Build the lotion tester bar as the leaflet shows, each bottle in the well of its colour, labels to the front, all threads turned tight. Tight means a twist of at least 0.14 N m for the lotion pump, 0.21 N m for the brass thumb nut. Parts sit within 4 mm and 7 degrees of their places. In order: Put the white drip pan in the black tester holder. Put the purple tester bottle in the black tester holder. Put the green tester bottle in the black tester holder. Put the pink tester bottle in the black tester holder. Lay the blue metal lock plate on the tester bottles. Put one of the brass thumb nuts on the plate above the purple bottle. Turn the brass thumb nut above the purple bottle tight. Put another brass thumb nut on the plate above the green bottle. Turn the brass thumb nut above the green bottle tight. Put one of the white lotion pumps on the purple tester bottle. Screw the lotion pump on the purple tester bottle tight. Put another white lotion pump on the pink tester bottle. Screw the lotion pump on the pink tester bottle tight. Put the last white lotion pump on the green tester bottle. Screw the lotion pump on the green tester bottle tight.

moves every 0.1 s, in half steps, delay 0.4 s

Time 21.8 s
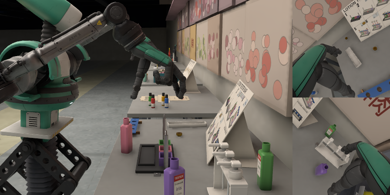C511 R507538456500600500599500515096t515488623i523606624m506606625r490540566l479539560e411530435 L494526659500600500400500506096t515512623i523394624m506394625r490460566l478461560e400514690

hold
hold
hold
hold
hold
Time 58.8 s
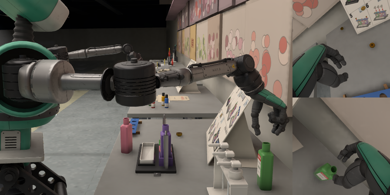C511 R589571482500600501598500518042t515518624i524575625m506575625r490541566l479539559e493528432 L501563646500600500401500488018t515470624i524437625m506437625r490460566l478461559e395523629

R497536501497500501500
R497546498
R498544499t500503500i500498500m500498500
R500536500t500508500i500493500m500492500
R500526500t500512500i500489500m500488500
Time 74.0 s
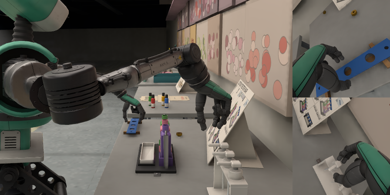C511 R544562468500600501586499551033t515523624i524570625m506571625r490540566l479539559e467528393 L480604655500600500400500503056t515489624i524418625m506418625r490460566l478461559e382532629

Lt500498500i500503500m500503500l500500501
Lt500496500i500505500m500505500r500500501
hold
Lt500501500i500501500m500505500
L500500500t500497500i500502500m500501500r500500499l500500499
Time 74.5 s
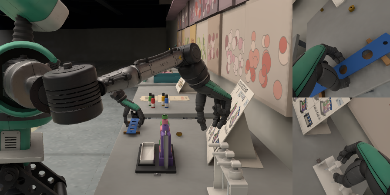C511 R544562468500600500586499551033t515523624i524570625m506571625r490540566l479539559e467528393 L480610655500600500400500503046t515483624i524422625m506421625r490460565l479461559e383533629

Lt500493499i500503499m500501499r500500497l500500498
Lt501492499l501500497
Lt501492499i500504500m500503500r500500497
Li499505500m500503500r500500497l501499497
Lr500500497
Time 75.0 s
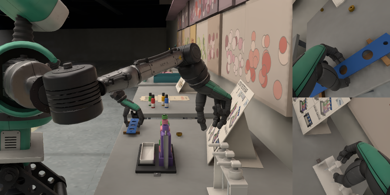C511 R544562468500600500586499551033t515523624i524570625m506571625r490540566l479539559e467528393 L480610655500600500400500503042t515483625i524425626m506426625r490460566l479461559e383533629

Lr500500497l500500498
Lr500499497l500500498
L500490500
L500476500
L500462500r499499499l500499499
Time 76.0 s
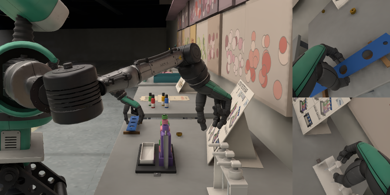C511 R544562468500600500586500551033t515523624i524570625m506571625r490540566l479539559e467528393 L480605655500600500400500503041t515481624i523425626m507425625r490459558l479460553e382532629

L505478487
L510456469
L520440443
L526440421
L531442407
L533446404
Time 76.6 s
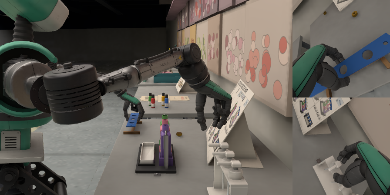C511 R544562468500600500586500551033t515523624i524570625m506571625r490540566l479539559e467528393 L480601654500600500400500503041t515481624i523425626m507425625r490458558l478459552e381531629

L533450399e517486503
L533454399e526482503
L534456398499500497500e531486501
L534460398
L535462396
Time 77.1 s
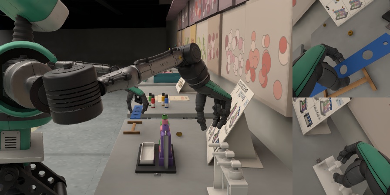C511 R544562468500600500586500551033t515523624i524570625m506571625r490540566l479539559e467528393 L487587635500600501400500503041t515481624i523425626m507425625r490458558l478459552e380529629

L535464396
L533466395
L533466395e567480491
L533470395e571478487
L534472393e577476481
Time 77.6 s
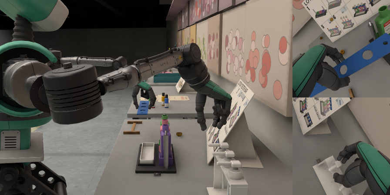C511 R544562468500600500586500551033t515523624i524570625m506571625r490540566l479539559e467528393 L495576609501600501400501503041t515481624i523425626m507425625r490458558l478459552e388526630

L536478394
L536478394
L534488393
L535494391e584484455
L534506398
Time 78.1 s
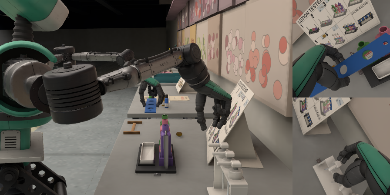C511 R544562468500600500586500551033t515523624i524570625m506571625r490540566l479539559e467528393 L504569582501600501400501503041t515481624i523425626m507425625r490458558l478459552e406522627

L529518411
L519532437
L510538465
L503526486
hold
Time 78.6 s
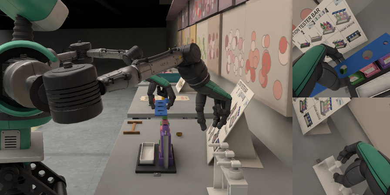C511 R544562468500600500586500551033t515523624i524570625m506571625r490540566l479539559e467528393 L513567555501600501400501503041t515481624i523425626m507425625r490458558l478459552e427518616

hold
hold
Lt499493499i500504499r500499499l500499500
hold
L499498502
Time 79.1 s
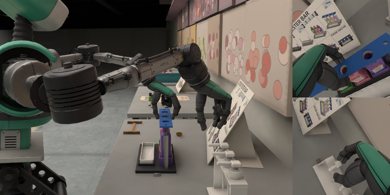C511 R544562468500600500586500551033t515523624i524570625m506571625r490540566l479539559e467528393 L516573546501600501400501503041t515481624i523425626m507425625r490458558l478459552e435521611

hold
hold
hold
L498504499504496500500t502493499m499504499
L498512499507494499500
L499512497505494498500
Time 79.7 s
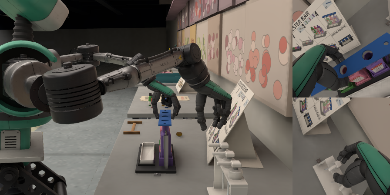C511 R544562468500600500586500551033t515523624i524570625m506571625r490540566l479539559e467528393 L516573546501600501400501503040t514481624i524426625m507425625r490458557l478459552e434521611

L498510499
hold
L500502500
L500500500
hold
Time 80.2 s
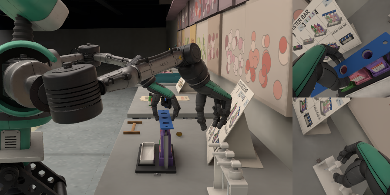C511 R544562468500600500586500551033t515523624i524570625m506571625r490540566l479539559e467528393 L516575546502600504400502500040t515481624i524426625m506425625r490458557l478459552e436521610

hold
L500504500499504502500
L500508500497508501500
L499510502497506501500
L499512502
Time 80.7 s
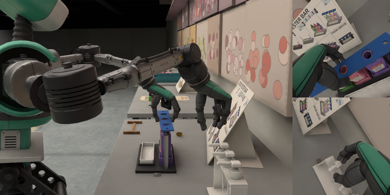C511 R544562468500600500586500551033t515523624i524570625m506571625r490540566l479539559e467528393 L516576546502600504400502499040t515481624i524426625m506425625r490458557l478459552e436521610

L500508500t499493499i500504500
Li500505500m501502500
Lt499495499
Lt500496500
Lt501497500i500502500r500501501l501501501
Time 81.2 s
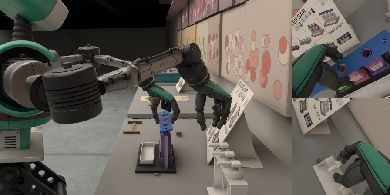C511 R544562468500600500586499551033t515523624i524570625m506571625r490540566l479539559e467528393 L516578547501600503400501503036t516478624i524427625m506428625r490458557l478459552e435523611

Lt501498500m500499500r500501503l501501502
Lt500499500i500501500r500500501l500500501
Lt499500500i500501500m500501500r500499499l500499499
Lt500501500i500499500m500499500
Lt500501500i500498500m500498500
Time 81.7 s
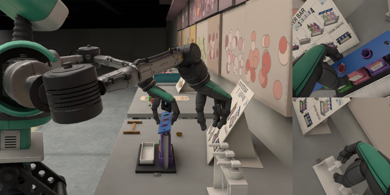C511 R544562468500600500586499551033t515523624i524570625m506571625r490540566l479539559e467528393 L516578546501600503400501503033t514477624i524429625m507430625r490458557l478459552e435523611

Lt500502500i500497500m500497500r500500499
Lt500503500i500497500m500497500
Lt500505500i500495500m500495501r500500502l500501502
Lt501504500r500500504l501502505
Lt501503500m500497500r500501504
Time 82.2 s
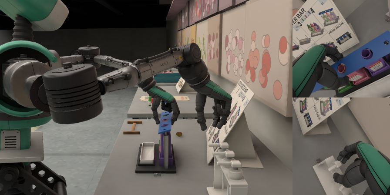C511 R544562468500600501586499551033t515523624i524570625m506571625r490540566l479539559e467528393 L516578546501600503400501503036t514479625i524427626m507428625r490458558l478458552e435523611

Ll500500503
Li499500500r500500502l500500502
Lr500500502l500500502
L500498500500502500500r500500502l501501502
L502496501r500500502
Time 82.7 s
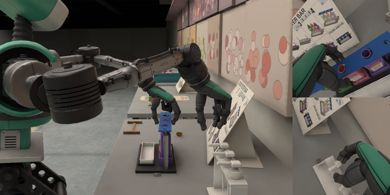C511 R544562468500600500586499551033t515523624i524570625m506571625r490540566l479539559e467528393 L516578546501600503400501503046t514483625i524422626m507423626r490458560l479460556e435523611

L502494501499504502500e501492498
L502494501499504502500r500501501e501492498
L503492499497504501500r500501501e500496500
L503492499497504501500e500500500
Le500500500
hold
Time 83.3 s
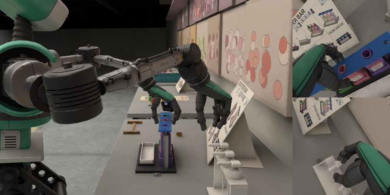C511 R544562468500600500586499551033t515523624i524570625m506571625r490540566l479539559e467528393 L516578546501600503400501504048t515484625i523421626m507422625r490459565l479461559e435522611

hold
hold
hold
L497500501500498500500t500497500i500503500m500502500
Lt500495500i500506500m500505500
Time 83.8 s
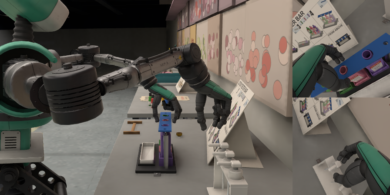C511 R544562468500600501586499551033t515523624i524570625m506571625r490540566l479539559e467528393 L517577546500600501400500507048t515484625i523421626m507422625r490460566l479461560e435522611

Lt500495500
Lt500498500i500502500m499500500
Lt500494499i500502499m500501499r500500499l500500498
Lt501492498i500503499m500502499r500500497
Li500504499m500504499l501500497
Lr500500497
Lr500500497l501499497
hold
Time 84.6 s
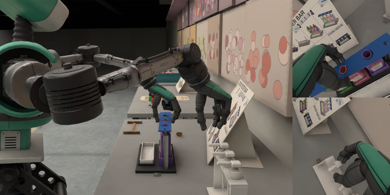C511 R544562468500600500586499551033t515523624i524570625m506571625r490540566l479539559e467528393 L516577546500600501400500506041t515481625i524425625m506425625r490460565l479461558e435522611

Lm500503500r500500497l500500498
Lr500499498l500499498
hold
L498496499
L498494499501498498500t500493499r499499499l500499499
L497496501500494496500
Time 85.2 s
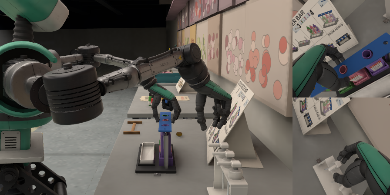C511 R544562468500600500586500551033t515523624i524570625m506571625r490540566l479539559e467528393 L516577546500600501400500506041t515481624i524425625m506425625r490460560l479460555e435522611

L497498501500494496500
hold
hold
L500498500
hold
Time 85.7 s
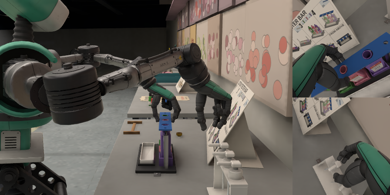C511 R544562468500600501586500551033t515523624i524570625m506571625r490540566l479539559e467528393 L516576546502600502400502504041t515481624i524425625m506425625r490458558l479459552e435522611

hold
L499498502501500498500
L499500502503498499500
L500504500504498500500
L499506497504500500500
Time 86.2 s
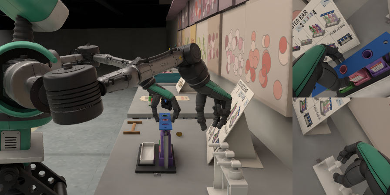C511 R544562468500600500586500551033t515523624i524570625m506571625r490540566l479539559e467528393 L516576546502600502400502503041t515481624i524425625m506425625r490458558l478458552e435522611

L498508499505500498500
L498506499
L500504500503500499500
L500500500
hold
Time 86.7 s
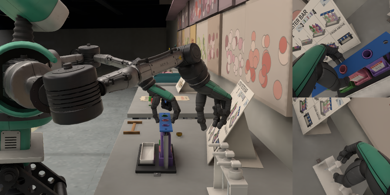C511 R544562468500600500586500551033t515523624i524570625m506571625r490540566l479539559e467528393 L516577547503600505400503502041t515481624i524425625m506425625r490458558l478458552e435522611

hold
hold
L498502499
L498508499499500502500
L498512499
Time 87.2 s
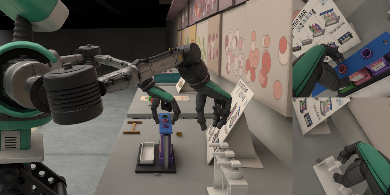C511 R544562468500600500586500551033t515523624i524570625m506571625r490540566l479539559e467528393 L516578547503600506400503502041t515481624i524425625m506425625r490458558l478458552e436522610

L500510500t500495500m500503499
L500506500t500498500i500501500m500501500
Lt500501500i500499500m500499500
Li500498500m500498500
Lt500502500i500498500m500498500
Lt500502500i500497500m500497500
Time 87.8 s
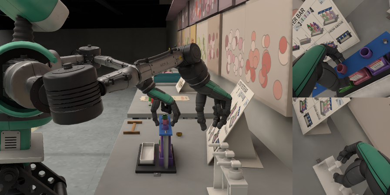C511 R544562468500600500586500551033t515523624i524570625m506571625r490540566l479539559e467528393 L516580547502600506400502502041t515481624i524425625m506425625r490458558l478458552e436523610

Lt500504500i500496500m500496500
Lr500501503l500502502
Li500498500m500498500r500501505l500502504
Ll500500503
Lt500501500r500499503l500500503
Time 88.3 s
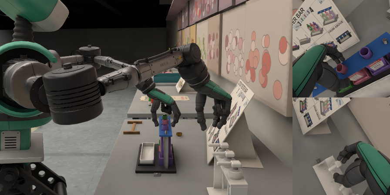C511 R544562468500600500586499551033t515523624i524570625m506571625r490540566l479539559e467528393 L516581547503600506400502502047t515484624i524422625m507422625r490458558l478458552e436523610

Lr500500502
Lr500500502
Ll501500502
Lr500500502
hold
L500486500r500501501l500501501
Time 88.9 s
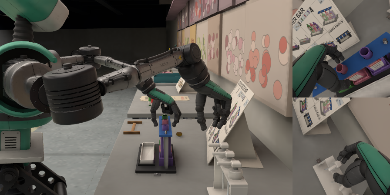C511 R544562468500600500586499551033t515523624i524570625m506571625r490540566l479539559e467528393 L516581547503600506400502502053t515487624i524420625m507419625r490459564l478460557e436523610

L500460500
L498442512e486472508
L493444533500498500500e474472518
L488456567e454480534
R499500502 L482468602499496502500
L478474627497496501500
L477476636497496501500
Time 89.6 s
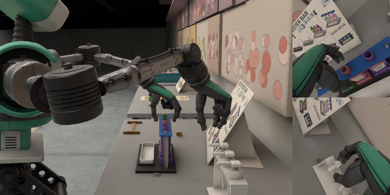C511 R544562468500600500586500551033t515523624i524570625m506571625r490540566l479539559e467528393 L516576547503600506400503502053t515487624i524420625m507419625r490460566l478461560e435520611

L476480638497494501500e413508541
L476484638499494502500e415504533
L476484638499494502500e425506525
L475486637499494502500e435508519
Re500496500 L476488638497494501500e439510514
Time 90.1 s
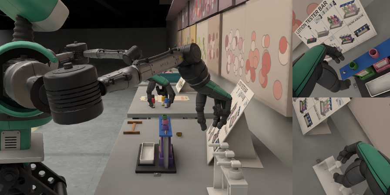C511 R544562468500600501586500551033t515523624i524570625m506571625r490540566l479539559e467528393 L512566572502600504400502500053t515487624i524420625m507419625r490460566l478461560e418519622

L476490638497494501500e451510510
L476486638
L475494637499494502500
L476494638
L477498636500494500500
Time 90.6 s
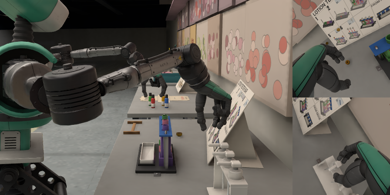C511 R544563468500600500586500551033t515523624i524570625m506571625r490540566l479539559e467528393 L505562607501600502400501494053t515487624i524420625m507419625r490460566l478461560e399521628

L479504621500496500500
L483510593
L489510558500498500500
L495508525
hold
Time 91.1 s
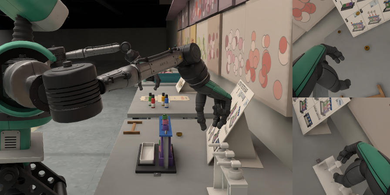C511 R544562468500600501586499551033t515523624i524570625m506571625r490540566l479539559e467527393 L499560642501600500400501490053t515487624i524420625m507419625r490460566l478461560e393523629

L501500498502500501500
hold
L500498500
B501504496
B502512489
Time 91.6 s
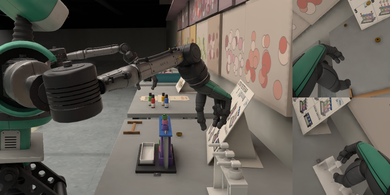C511 R544562468500600501586499551033t515523624i524570625m506571625r490540566l479539559e467527393 L497562655501600500401500489053t515487624i524420625m507419625r490460566l478461560e393524629

B504521480
B506530472
B509539464
B511547457
B512553450
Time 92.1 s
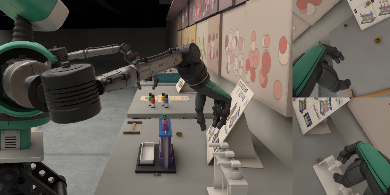C511 R543562467500600501587499550033t515523624i524570625m506571625r490540566l479539559e465527394 L499562655500600500401500490053t515487624i524420625m507419625r490460566l478461560e395524631

B514558445
B515562440
B517566437
B517569434
B518572432
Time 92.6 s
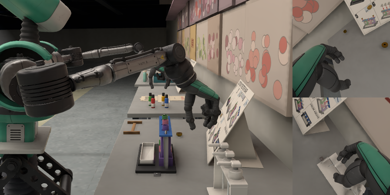C511 R536562469500600501593499538033t515523624i524570625m506571625r490540566l479539559e449527407 L516562662500600500400500503053t515487624i524420625m507419625r490460566l478461560e410524651

B518572432
B518571433
B517568435
B516565437
B515561441
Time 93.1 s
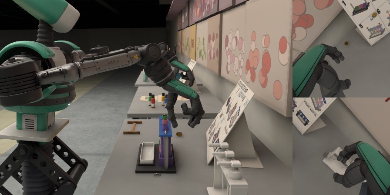C511 R524562474501600500599499516033t515523624i524570625m506571625r490540566l479539559e425527432 L548562666500600500403500525053t515487624i524420625m507419625r490460566l478461560e442524678

B514557447
B512551453
B510543459
B507535466
B505527474
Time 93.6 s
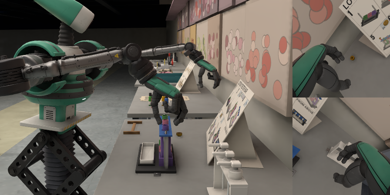C511 R514562481501600500600499494033t515523624i524570625m506571625r490540566l479539559e408527462 L580562663500600500411500546053t515487624i524420625m507419625r490460566l478461560e480524699

B504518483
B502509491
hold
L497498496
hold
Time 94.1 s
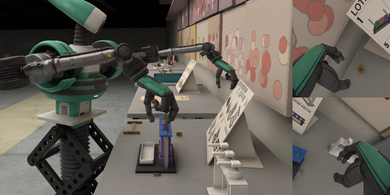C511 R509562487500600500598500480033t515523624i524570625m506571625r490540566l479539559e401527483 L599562658500600500419500558053t515487624i524420625m507419625r490460566l478461560e505524707

hold
hold
hold
hold
hold
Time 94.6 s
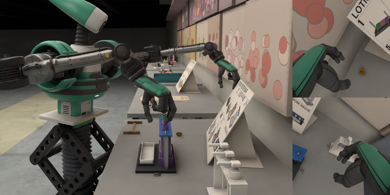C511 R507562487501600500598499479033t515523624i524570625m506571625r490540566l479539559e400527485 L600562656500600500420500559053t515487624i524420625m507419625r490460566l478461560e507524707

R504484523500494500500t500498500i499502500m500501500
R510472549500488500500t500494500i499506500m500505500
R519470586500482500500
R524482614500476500500
R529494630500472500500
